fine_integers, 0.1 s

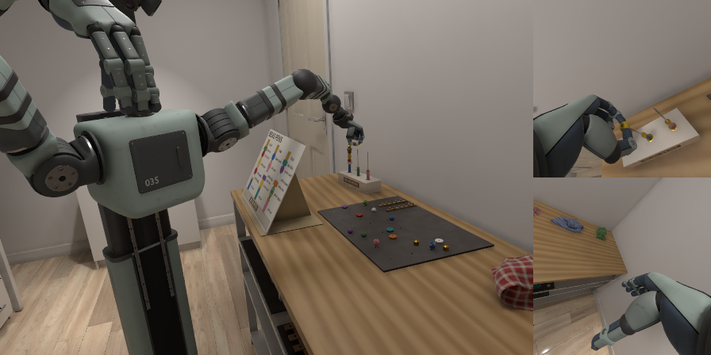R 516 -220 467, 0 0 -100, 100 0 0, 81, tips 13 -10 103, 18 89 104, 3 90 105, -11 90 102. L 150 810 179, 10 -2 -99, -17 -99 0, 5, tips 15 -26 90, 15 -50 92, 5 -38 54, -8 -35 49. Base. Camera 886 -377 482, -70 65 -28, 70 71 -9
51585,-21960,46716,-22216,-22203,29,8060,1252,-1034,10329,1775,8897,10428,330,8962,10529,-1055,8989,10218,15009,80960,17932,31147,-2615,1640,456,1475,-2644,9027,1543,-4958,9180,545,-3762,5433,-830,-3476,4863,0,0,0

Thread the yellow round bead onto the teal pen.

51601,-21975,46709,-22217,-22202,9,8060,1251,-1032,10330,1776,8897,10428,329,8961,10529,-1056,8988,10219,13224,83355,17417,31055,-3713,1728,0,1527,-2970,8901,1557,-4600,9035,546,-3713,5465,-828,-3479,4854,1,-4,-3
